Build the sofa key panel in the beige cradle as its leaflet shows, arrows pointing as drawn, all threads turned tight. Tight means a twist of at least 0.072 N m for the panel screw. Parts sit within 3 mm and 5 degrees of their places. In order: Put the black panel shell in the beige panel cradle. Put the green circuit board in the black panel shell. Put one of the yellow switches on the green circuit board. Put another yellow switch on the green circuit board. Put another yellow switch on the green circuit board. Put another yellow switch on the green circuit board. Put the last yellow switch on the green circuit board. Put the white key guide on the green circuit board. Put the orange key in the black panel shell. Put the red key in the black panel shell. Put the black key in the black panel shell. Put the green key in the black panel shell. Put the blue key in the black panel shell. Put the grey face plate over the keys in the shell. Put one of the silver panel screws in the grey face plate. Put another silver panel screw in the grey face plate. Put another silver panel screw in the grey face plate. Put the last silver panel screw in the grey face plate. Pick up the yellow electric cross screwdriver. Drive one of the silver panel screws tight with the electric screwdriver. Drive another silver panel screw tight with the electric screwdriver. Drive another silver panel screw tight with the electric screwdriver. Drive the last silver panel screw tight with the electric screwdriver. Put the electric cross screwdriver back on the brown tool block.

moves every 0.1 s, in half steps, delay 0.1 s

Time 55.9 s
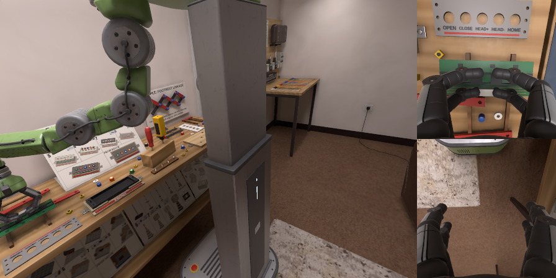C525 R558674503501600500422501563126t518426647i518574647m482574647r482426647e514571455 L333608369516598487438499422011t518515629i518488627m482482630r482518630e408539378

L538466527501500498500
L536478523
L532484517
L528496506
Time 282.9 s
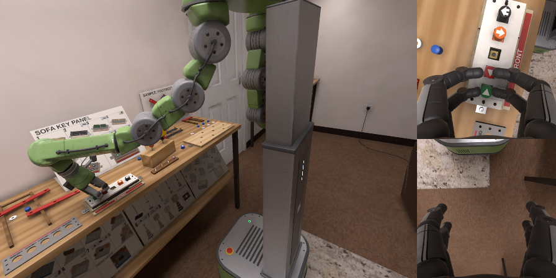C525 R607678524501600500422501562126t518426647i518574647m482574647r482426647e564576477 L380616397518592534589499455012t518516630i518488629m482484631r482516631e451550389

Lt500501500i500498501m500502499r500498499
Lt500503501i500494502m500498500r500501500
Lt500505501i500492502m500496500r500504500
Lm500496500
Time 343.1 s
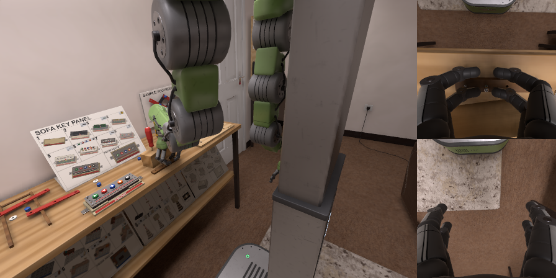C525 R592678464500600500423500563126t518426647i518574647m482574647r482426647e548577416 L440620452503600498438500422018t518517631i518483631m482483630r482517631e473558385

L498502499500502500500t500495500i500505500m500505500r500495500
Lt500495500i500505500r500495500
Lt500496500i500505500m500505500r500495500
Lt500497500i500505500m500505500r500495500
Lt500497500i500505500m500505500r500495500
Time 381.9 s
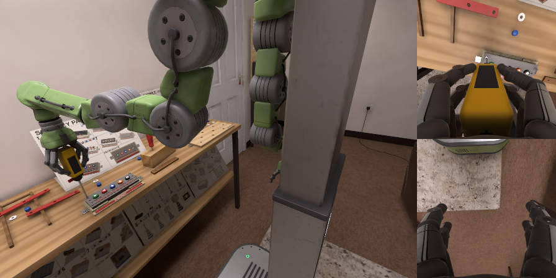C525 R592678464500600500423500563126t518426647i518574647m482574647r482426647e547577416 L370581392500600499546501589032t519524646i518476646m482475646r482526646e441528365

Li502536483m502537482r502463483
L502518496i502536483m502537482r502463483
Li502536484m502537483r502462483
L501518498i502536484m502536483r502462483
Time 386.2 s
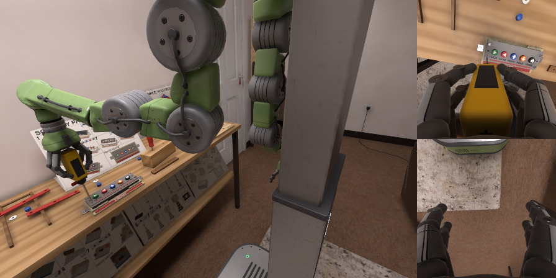C525 R592677464501600500423500563126t518426647i518574647m482574647r482426647e547577416 L378579384501600500547500588032t519524646i518476646m482475646r482526646e450530360

Li502535484m502537482r502462482
Li502535484m502537483r502462482
L501504498i502535484m502537483r502462482
L501508498i503535484m502537483r502462482
L503512499i503535484m502537483r502462482
L503514499i503535484m502537482r502462482
L503516499i503535484m502537483r502462482
Li503535484m503537483r502462482
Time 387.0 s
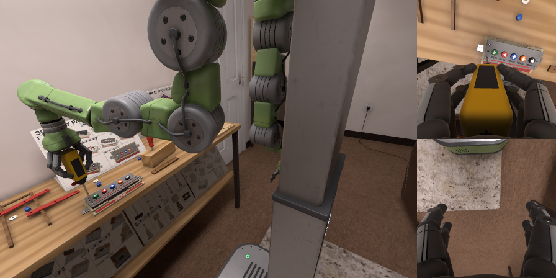C525 R592678464500600500423500563126t518426647i518574647m482574647r482426647e547577416 L378579384500600500547500588032t519524646i518476646m482475645r482526645e450530360

L501516498i503535484m503537483r503462482
Li503535484m503537483r503462483
L501518498i503535484m503537483r503462483
Li503535484m503537483r503462483
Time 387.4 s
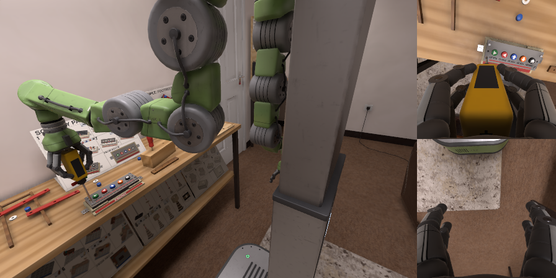C525 R592678464500600500423500563126t518426647i518574647m482574647r482426647e547577416 L378580384500600500547500588032t519524646i518476646m482475645r482526645e450530360

L503516499i503535484m503537483r503462483
Li503535484m503537483r503462483
Li503535484m503537483r503462482
L501516498i503535484m503537483r503462482
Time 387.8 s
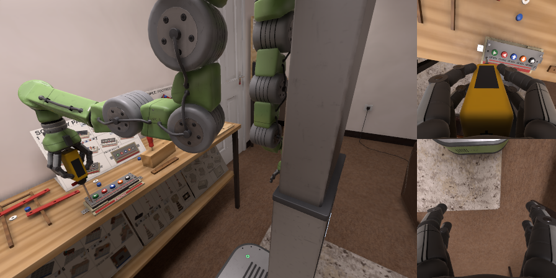C525 R592678464500600500423500563126t518426647i518574647m482574647r482426647e547577416 L378580384500600500547500588032t519524646i518476646m482475645r482526645e450530360

Li503535484m503537483r503462482
Li503535484m503537483r503462483
L502516496i503535484m503537483r503462483
Li503535484m503537483r503462483
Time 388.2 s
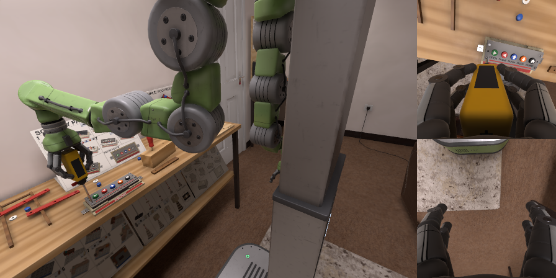C525 R592678464500600500423500563126t518426647i518574647m482574647r482426647e547577416 L378580384500600500547500588032t519524646i518476646m482475645r482526645e450530360

L503516499i503535484m503537483r503462483
L503518499i503535484m503537483r503462483
Li503535484m503537483r503462482
L501516498i503535484m503537483r503462483
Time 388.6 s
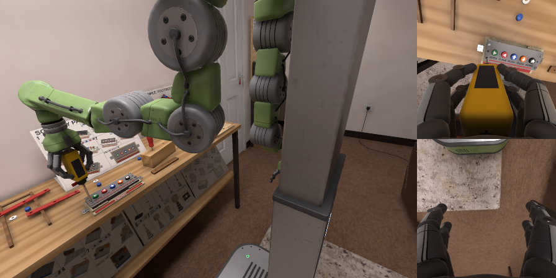C525 R592678464500600500423500563126t518426647i518574647m482574647r482426647e547577416 L378580384500600500547500588032t519524646i518476646m482475645r482526645e450531360

Li503535484m503537483r503462483
L501516498i503535484m503537483r503462483
Li503535484m503537483r503462483
L503518499i503535484m503537483r503462483
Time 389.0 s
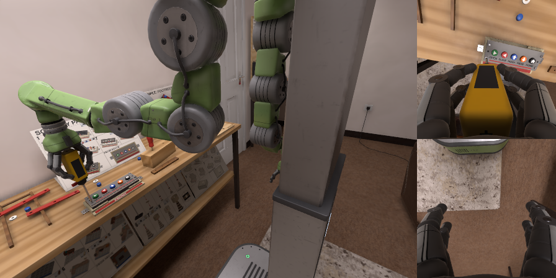C525 R592678464500600500423500563126t518426647i518574647m482574647r482426647e547577416 L378580384500600500547500588032t519524646i518476646m482475645r482526645e450531360

Li503535484m503537483r503462483
Li503535484m503537483r503462483
Li503535484m503537483r503462482
Li503535484m503537483r503462482
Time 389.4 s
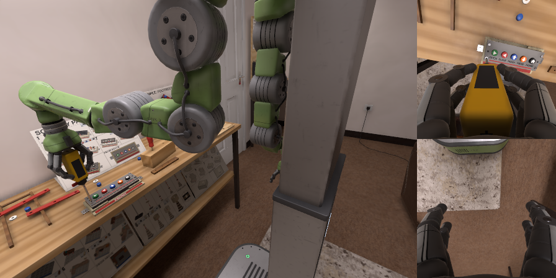C525 R592678464500600500423500563126t518426647i518574647m482574647r482426647e547577416 L378580384500600500547500588032t519524646i518476646m482475645r482526645e450531360

Li503535484m503537483r503462483
Li503535484m503537483r503462483
L502516496i503535484m503537483r503462483
L501516498i503535484m503537483r503462483
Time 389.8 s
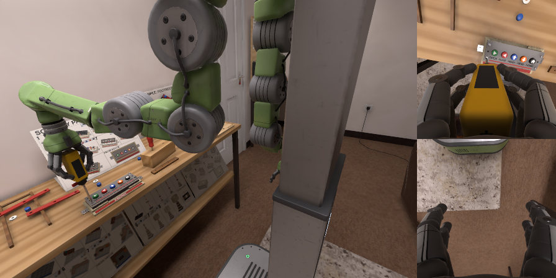C525 R592678464500600500423500563126t518426647i518574647m482574647r482426647e547577415 L378581384500600500547500588032t519524646i518476646m482475645r482526645e450531360

L501516498i503535484m503537483r503462483
Li503535484m503537483r503462483
Li503535484m503537483r503462483
Li503535484m503537483r503462483
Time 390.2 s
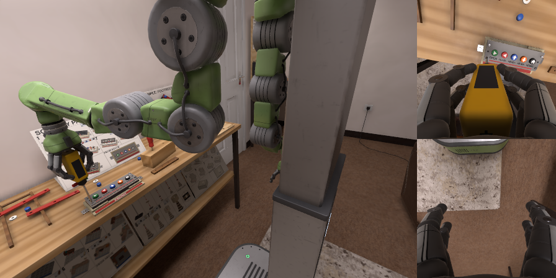C525 R592678464500600500423500563126t518426647i518574647m482574647r482426647e547577415 L378581384500600500547500588032t519524646i518476646m482475645r482526645e450531360

Li503535484m503537483r503462483
Li503535484m503537483r503462483
Li503535484m503537483r503462483
Li503535484m503536483r503462483
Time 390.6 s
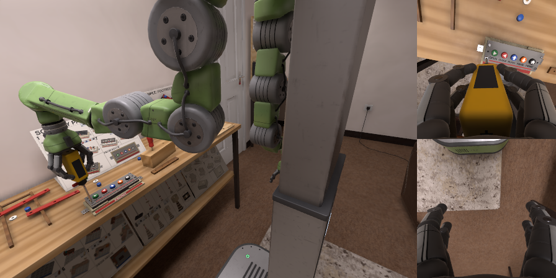C525 R592678464500600500423500563126t518426647i518574647m482574647r482426647e547577416 L378581385500600500546500589032t519524646i518476646m482475645r482527645e450531360

Li503535484m503536483r503462483
Li503535484m503536483r503462483
L502518496i503535484m503536483r503462483
Li503535484m503536483r503462483
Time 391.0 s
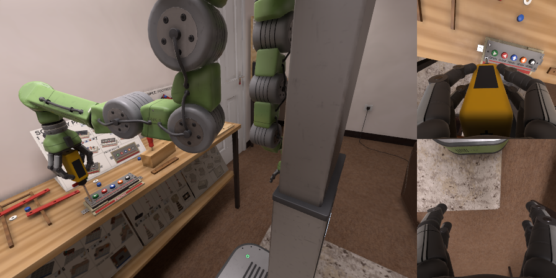C525 R592678464500600500423500563126t518426647i518574647m482574647r482426647e547577416 L378581384500600500545500589032t519524646i518476646m482475645r482527645e450531360

Li503535484m503536483r503462483
Li503535484m503536483r503462483
Li503535484m503536483r503462483
Li503535484m503536483r503462483
L501516498501500498500i503535484m503536483r503462483
L501514498500494500500i503535484m503536483r503462483
L503512499500490500500t498475490i503535484m503536483r503462483
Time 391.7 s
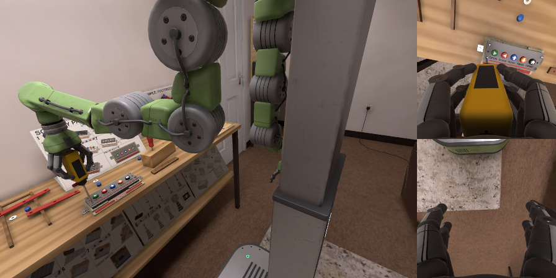C525 R592678464500600500423500563126t518426647i518574647m482574647r482426647e547577415 L378581384500600501545499590032t519524646i518476646m482475645r482526645e450531360

L503508499500488500500i503535484m503536483r503462482
L501506498501490498500i504535484m503537483r503462482
L501502498500492500500i504535484m503537483r503462482
L503496499i503535484m503537483r503462482
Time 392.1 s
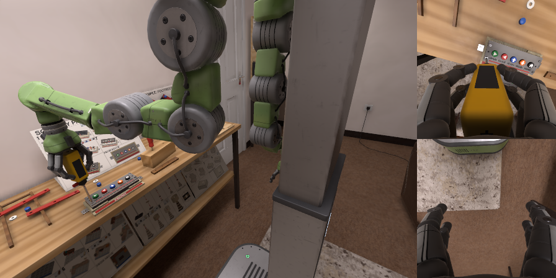C525 R592677464501600500423500563126t518426647i518574647m482574647r482426647e547578415 L378581384501600501538499593032t518524646i518476646m482475645r482526645e450531360

L503490499500498500500i503535484m503537483r503462482
L503486499i503535484m503537483r503462482
L503486499i503535484m503537483r503462483
L512490512500502500500i503535484m503537482r503462482
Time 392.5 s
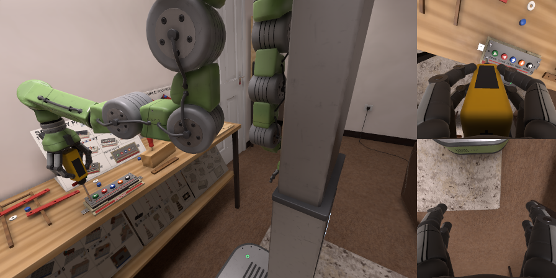C525 R592677464501600500423500563126t518426647i518574647m482574647r482426647e547577415 L378579384501600500536499593032t518524646i518476646m482475645r482526645e450530360

L528492531500504500500i503535484m503537482r503462482
L544490552500506500500i503535484m503537482r503462482
L555488566500506500500i503535484m503537483r503462483
Re498498495 L563490573498508499500i503535484m503537483r503462483e527502523
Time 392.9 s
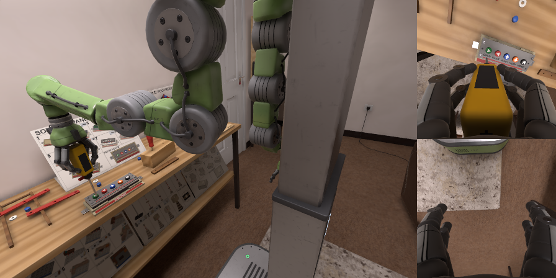C525 R592677464501600500423500563126t518426647i518574647m482574647r482426647e547577415 L384577392500600500539500592032t518524646i518476646m482475645r482526645e455530363

L566496577498508499500i503535484m503537482r503462482
L563502573501508498500i503535484m503537482r503462482
L555504566501508498500i503535484m503537482r503462482
L547506555501506498500i503535484m503537482r503462482
